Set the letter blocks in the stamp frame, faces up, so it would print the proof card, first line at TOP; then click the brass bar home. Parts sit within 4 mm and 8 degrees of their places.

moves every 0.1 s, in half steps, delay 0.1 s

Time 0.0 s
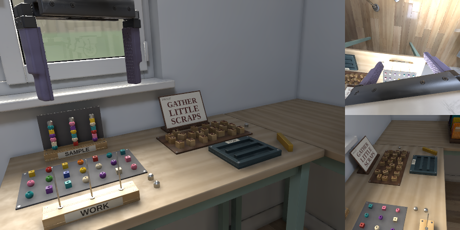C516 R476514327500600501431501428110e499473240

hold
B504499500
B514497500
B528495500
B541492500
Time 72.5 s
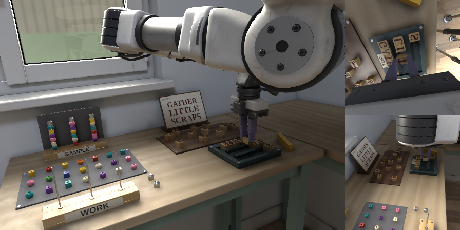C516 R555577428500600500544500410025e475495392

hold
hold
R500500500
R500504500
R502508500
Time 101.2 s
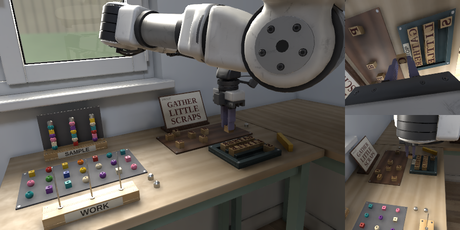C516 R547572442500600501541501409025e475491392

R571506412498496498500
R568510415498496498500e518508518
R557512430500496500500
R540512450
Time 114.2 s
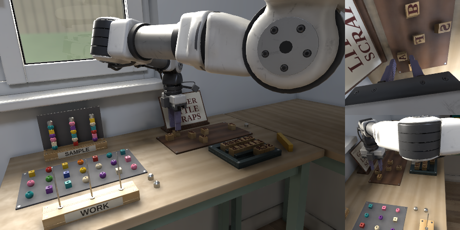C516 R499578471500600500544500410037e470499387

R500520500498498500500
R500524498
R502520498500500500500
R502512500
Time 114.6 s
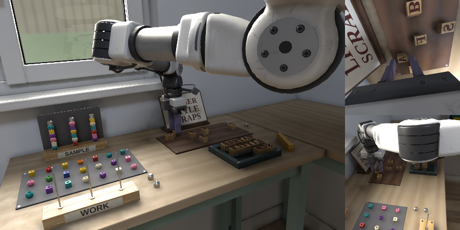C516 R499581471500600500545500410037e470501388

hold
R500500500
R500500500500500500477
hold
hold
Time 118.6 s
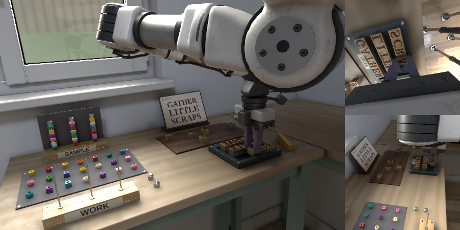C516 R556581417500600500543500410025e474493391

R502510500
R502506502
hold
R502500500
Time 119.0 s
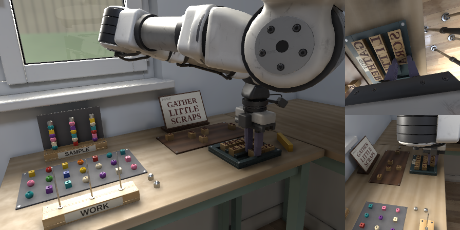C516 R556582417500600500543500410025e474494392

R502500500
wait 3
R500500500500500500510
R500500500500500500505
hold
hold
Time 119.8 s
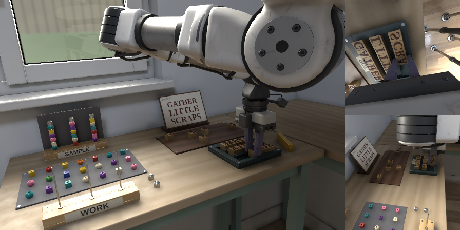C516 R556582417500600500543500410035e475494392

hold
hold
R500492500
R500472500
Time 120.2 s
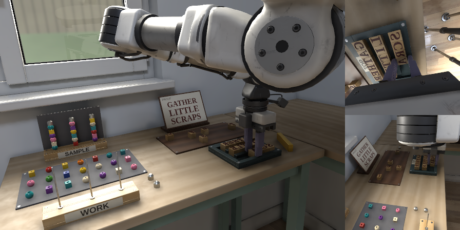C516 R556582417500600500543500410030e475493392

R498462514
R499470544
R497482574500502500503
R497486590
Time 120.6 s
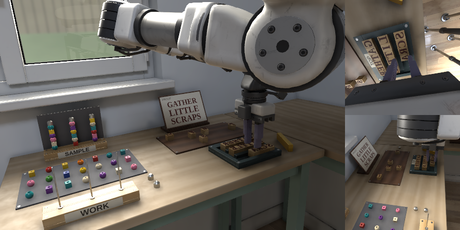C516 R556576423500600500543500410030e476491392

R497488596500502500506
R497492598500502500500
R497498598500502500508
R497500598500504500500
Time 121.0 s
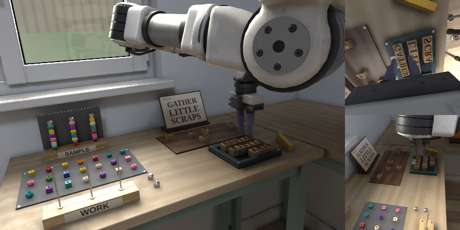C516 R555574444500600499542500409030e482492398

R497502598
R497506598
R497510596502502500500
R497516592
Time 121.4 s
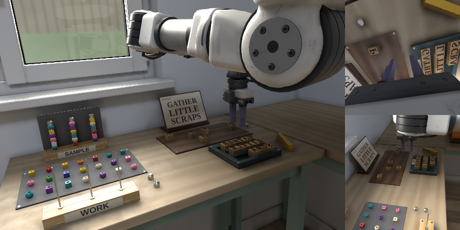C516 R555574464500600499540499408038e491497405

R497516580502502500500
R499516560
R500510538
R500506516
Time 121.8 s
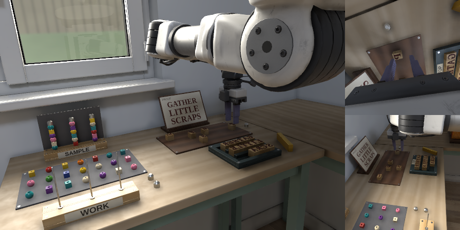C516 R554577479500600500539500408038e499501410

hold
R500500500500500500500
R500500500
hold
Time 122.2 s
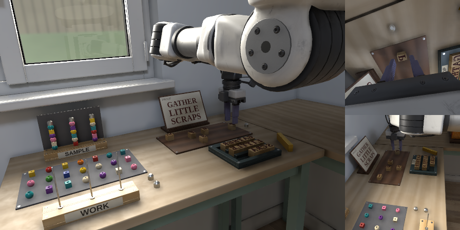C516 R554577481500600500539500408038e499501410

hold
R500510500
R500520500
R500524500
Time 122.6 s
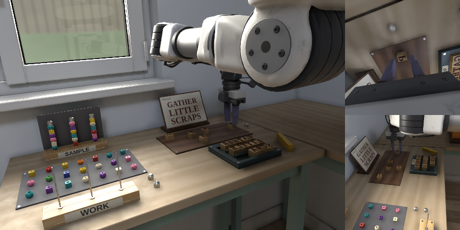C516 R554580480500600500539500408038e500502411

R500520500
hold
R500504500
hold
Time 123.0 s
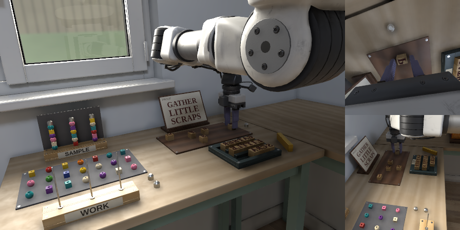C516 R554582481500600500539500408038e500503411

R500500500500498500476
hold
R500500500500500500500
hold
hold
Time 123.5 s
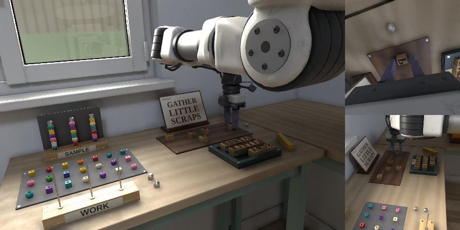C516 R554582481500600500539500408028e500503411

hold
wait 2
R500488500
R500464500
R500454482
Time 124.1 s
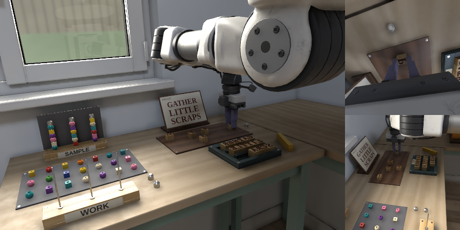C516 R554581481500600500539500408025e500502411

R498462451
R495476425500498500500
R494482411
R495488403
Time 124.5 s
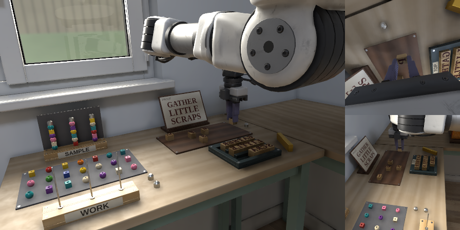C516 R554573469500600500540500408025e490496405

R494494399498498500500
R494498397498496500500
R494498399
R494500401500498500500
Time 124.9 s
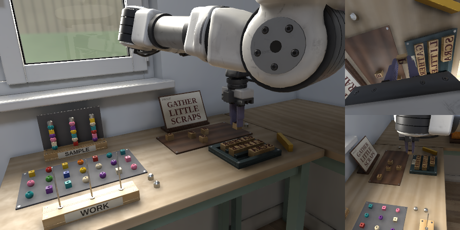C516 R552572448500600500542500409025e480491396

R494500399500498500500
R496504399500496500500
R496508401
R494512413498498500500
